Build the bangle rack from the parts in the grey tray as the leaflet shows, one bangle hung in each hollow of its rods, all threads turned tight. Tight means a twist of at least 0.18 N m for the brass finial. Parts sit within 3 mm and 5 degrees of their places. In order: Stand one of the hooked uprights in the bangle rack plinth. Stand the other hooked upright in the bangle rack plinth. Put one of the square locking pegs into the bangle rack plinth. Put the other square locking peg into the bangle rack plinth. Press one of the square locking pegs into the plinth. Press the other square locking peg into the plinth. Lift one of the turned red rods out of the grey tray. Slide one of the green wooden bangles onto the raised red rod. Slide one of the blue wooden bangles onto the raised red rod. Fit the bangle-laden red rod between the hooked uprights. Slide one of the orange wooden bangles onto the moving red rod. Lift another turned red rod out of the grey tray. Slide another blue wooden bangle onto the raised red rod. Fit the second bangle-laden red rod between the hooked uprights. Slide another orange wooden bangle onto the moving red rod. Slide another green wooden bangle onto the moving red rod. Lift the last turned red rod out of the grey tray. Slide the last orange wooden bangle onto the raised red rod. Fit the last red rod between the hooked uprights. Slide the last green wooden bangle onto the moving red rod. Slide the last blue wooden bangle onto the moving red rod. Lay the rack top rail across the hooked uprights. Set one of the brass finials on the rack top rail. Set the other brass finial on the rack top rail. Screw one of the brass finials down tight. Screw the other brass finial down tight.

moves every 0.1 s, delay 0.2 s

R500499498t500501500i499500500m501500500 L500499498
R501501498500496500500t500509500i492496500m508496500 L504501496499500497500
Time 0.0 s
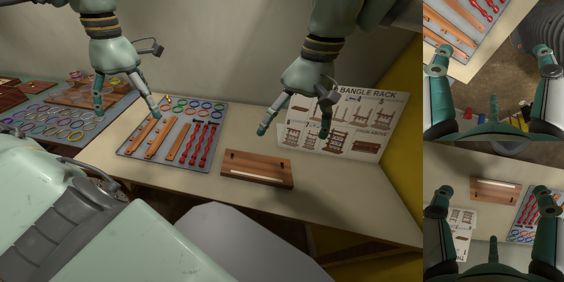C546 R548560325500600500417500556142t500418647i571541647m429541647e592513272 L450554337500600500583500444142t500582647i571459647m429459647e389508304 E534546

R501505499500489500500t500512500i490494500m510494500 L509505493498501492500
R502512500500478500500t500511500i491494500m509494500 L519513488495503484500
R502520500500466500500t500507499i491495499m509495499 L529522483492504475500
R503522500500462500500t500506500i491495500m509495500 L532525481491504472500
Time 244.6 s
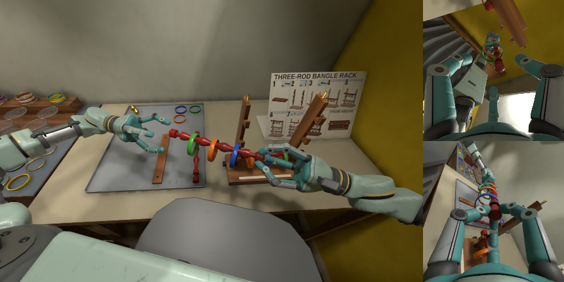C549 R532578305406496535535474590019t500486646i516510646m484510645e642568242 L459585332595500470529481594086t500551647i544475647m456474647e370569290 E512548

hold
hold
hold
hold
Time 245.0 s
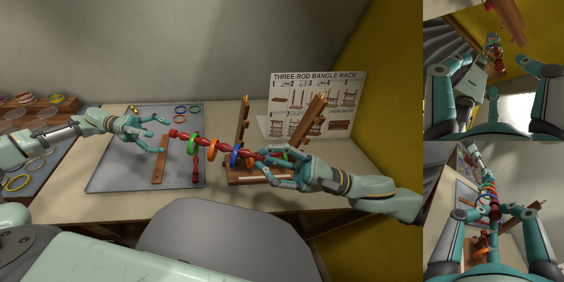C549 R532578305406496535535474590019t500486646i516510646m484510645e642568242 L459585332595500470529481594086t500551647i544475647m456474647e370569290 E512548

hold
R504499499500499500500
R509499500500498500500
R516500502500497500500
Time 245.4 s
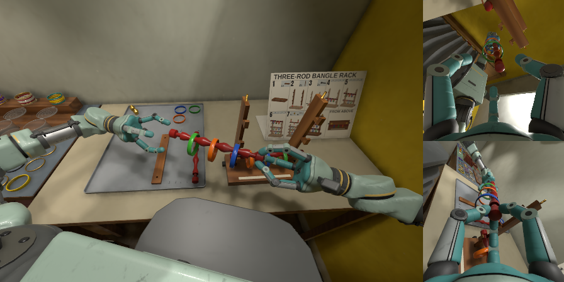C549 R532578305406496535535474590019t500486646i516510646m484510645e642568242 L459585332595500470529481594086t500551647i544475647m456474647e369569290 E512548

R523500503501495501500
R532501505501493501500
R538502505500491500500
R542502506500490500500
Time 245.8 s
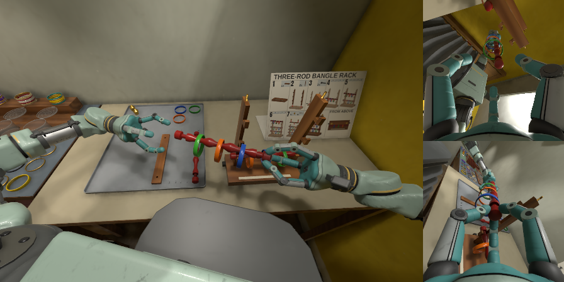C549 R538579306405496531531474591019t500486646i516510646m484510645e643564241 L459585332595500470529481594086t500551647i544475647m456474647e370569290 E512548

R544502506500490500500
R545502507500490501500
R545502507500490501500
R545502507500490501500
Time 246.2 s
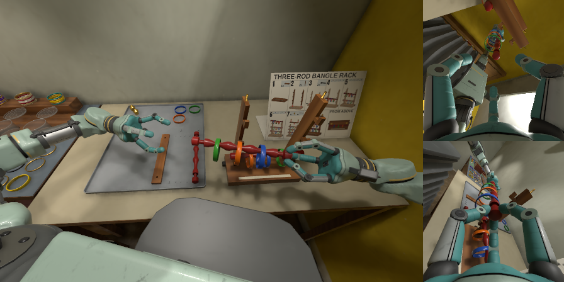C549 R553580308402496519520473594019t500486646i516510646m484510645e644560239 L459585332595500470529481594086t500551647i544475647m456474647e369569290 E512548

R545502507500490500500
R543502507500490500500
R541502508500490500500
R535502511500491501500
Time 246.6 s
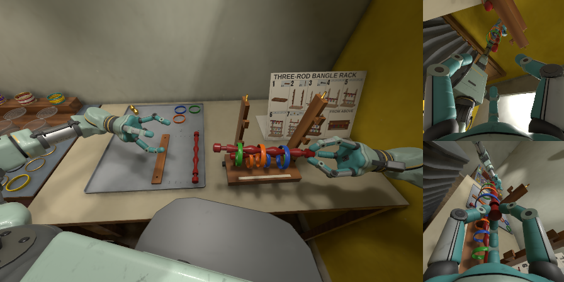C549 R569582311400496507508474596019t500486646i516510646m484510645e643559241 L459585332595500470529481594086t500551647i544475647m456474647e369569290 E512548

R528502514500493501500
R519502517500495501500
R512502519
R505501518
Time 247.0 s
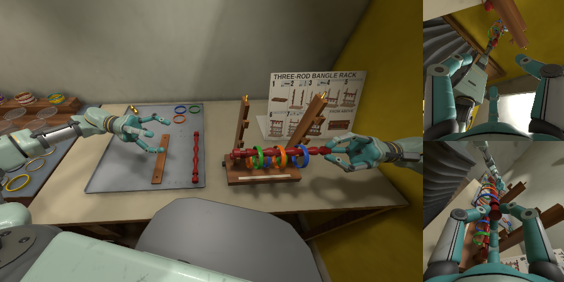C549 R581583315400496497498474597019t500486646i516510646m484510645e641561249 L459585332595500470529481594086t500551647i544475647m456474647e369569289 E512548

R501501516501499501500
R499501512
R499501509
hold
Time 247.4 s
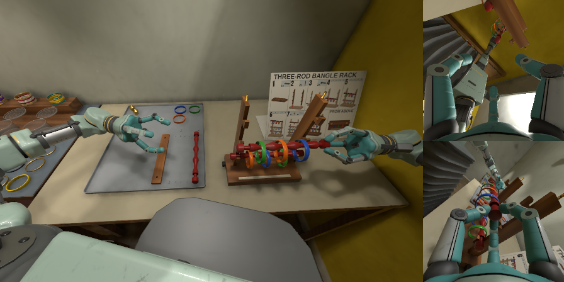C549 R584584321400496495496474596019t500486646i516510646m484510645e638562257 L459585332595500470529481594086t500551647i544475647m456474647e369569289 E512548

hold
hold
hold
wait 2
R498498501
